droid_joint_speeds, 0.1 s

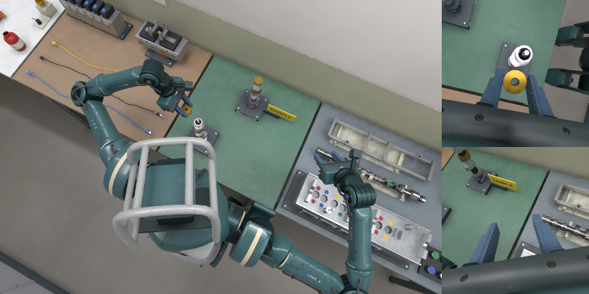R joints 129 99 -101 127 -75 72 -3, 386 -329 286, 57 40 -72, 57 -82 0, 50. L joints 80 61 -48 127 -65 95 -17, 332 173 265, 2 -42 -91, -100 -5 0, 33. Torso joints 395. Base. Camera 35 -111 1162, 24 12 -96, 45 -89 0

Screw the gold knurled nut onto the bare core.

[0.00, -0.01, 0.00, 0.01, 0.00, 0.00, 0.02, 0.54, -0.02, -0.01, 0.01, 0.00, 0.02, -0.02, -0.01, 0.75, 0.000, 0.000, 0.000, 0.00]
